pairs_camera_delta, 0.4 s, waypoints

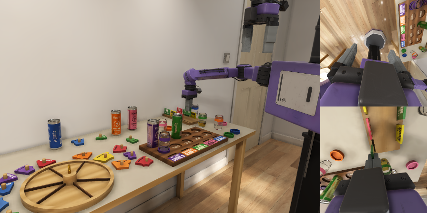R 179 15 1449, -4 97 24, 76 -12 63, 5. L 295 -178 703, -4 97 25, -24 -25 94, 94. Base. Camera 466, 4 -97 -25

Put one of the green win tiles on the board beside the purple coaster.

R: position x=-10 y=-72 z=-73 rotation rx=+0.6 ry=-9.8 rz=-2.2 grip=-1 | L: position x=+0 y=+0 z=+0 | base forward=+0 left=+0 turn_left=+0.0
